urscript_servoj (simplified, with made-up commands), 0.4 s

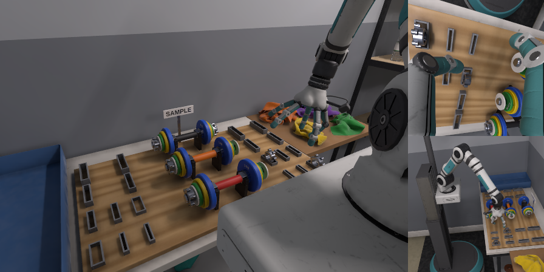R joints 41 35 106 14 49 -100, 452 -278 187, 0 24 -97, 65 74 18, 158, tips 0 -41 144, 78 -25 147, 69 95 129, -69 94 129, -78 -25 147. Torso joints 777. Base. Camera -9 324 561, 76 -41 -50, -46 -89 1
servoj([0.7143, 0.6039, 1.8553, 0.2448, 0.8589, -1.7532])
rq_move(0)
set_thumb([0.000, -0.041, 0.144])
set_index([0.078, -0.025, 0.147])
set_middle([0.069, 0.095, 0.129])
set_ring([-0.069, 0.094, 0.129])
set_little([-0.078, -0.025, 0.147])
set_torso([0.777])
set_base([0.000, 0.000, 0.0000])

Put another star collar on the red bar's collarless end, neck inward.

servoj([0.8916, 0.8443, 1.5599, 0.2690, 1.0561, -2.4386])
set_thumb([0.000, -0.041, 0.145])
set_ring([-0.069, 0.095, 0.129])
set_little([-0.077, -0.025, 0.147])
set_base([0.000, 0.000, -0.0004])
